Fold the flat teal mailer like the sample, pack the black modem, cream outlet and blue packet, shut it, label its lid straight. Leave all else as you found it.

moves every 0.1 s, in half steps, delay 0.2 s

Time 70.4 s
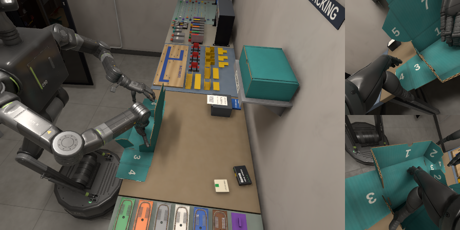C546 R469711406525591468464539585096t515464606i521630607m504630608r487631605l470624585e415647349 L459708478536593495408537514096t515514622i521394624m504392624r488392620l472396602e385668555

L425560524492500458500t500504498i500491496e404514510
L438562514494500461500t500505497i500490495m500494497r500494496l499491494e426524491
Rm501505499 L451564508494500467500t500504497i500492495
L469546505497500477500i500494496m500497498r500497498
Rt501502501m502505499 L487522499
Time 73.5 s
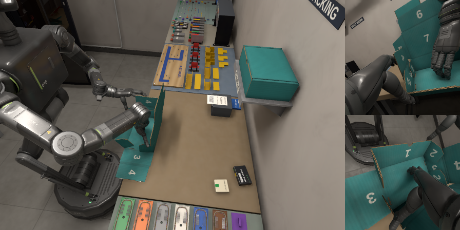C546 R469711406525592468464539585096t515464606i521630607m504631609r487631605l470624585e415646349 L456699455560576474420559490096t515517621i521388621m504389623r488389619l472392599e374688537

L510490487497518497500t500480504i500513504m500505500
L510494489499520498500t500486503i500508503m500504501
Rm501505498 L509496491499522498500t501489502i501507502m500504501r500503500l501502501
L509498490502524499500t501499501i501502501m500501501
L508502488509528505500t501504500i501499500m500501502l500502501
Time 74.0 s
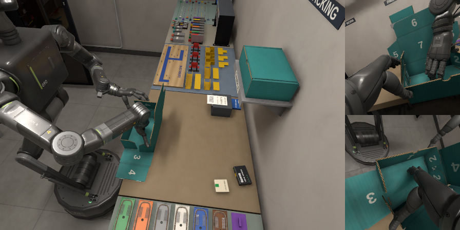C546 R469711406525591468464539585096t515464606i521630607m504631608r487631605l470624585e415646349 L458697452556574463420560500090t514503624i519402626m504394624r488397622l472398603e378683542

L507504482516532512500t501497501i502504499m500506501r500506500l500505503
L506508480529528520500m500507501r500508500l500507503
L504510479539520524500
L502512479551512526500t500495501i501503500r500503500l500503501e599464472
L502514484554514522500i501503501m500502500r500502500l500501501
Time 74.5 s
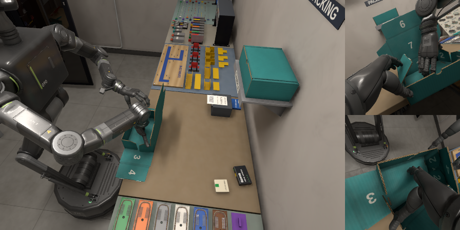C546 R469711407525591468464540585096t515464606i521630607m504630608r487631605l470624585e415646349 L460698449539584463418550526085t515503625i520405626m504401625r488405622l472405607e394673546

L497512499540536515500t500496501
L497508517519560509500t500495500i501504500
L502506525508568508500t499495500
L508502523505564507500t499495500i500503500m500502500
Rm502504499 L514502511504556505500t499494500i500504500m500504500r500502500l500501501e538416516
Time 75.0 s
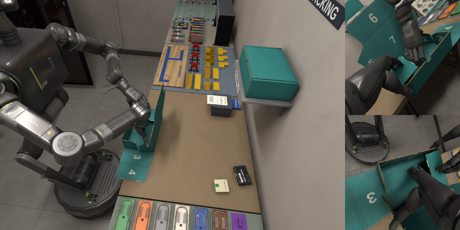C546 R469711406525591468464540585096t515464606i521630607m504631607r487631605l470624585e415646349 L459701449520597483428526564077t517497626i521409626m504401625r488408622l472407608e407658549

L517502503503550503500t500493500i500505500m500505500r500503500e542424501
L520502500503546503500t500493500i500506500m500505500l500502501e541442488
L521504497502546504500t500492499i500507500m500505500r500504500l500503501
L520504496501548502500t500492499i500507500m500506500r500504500l500504501
Rm501504499 L519504494500554500500t500490498i500509499m500507500r500506500l500505500
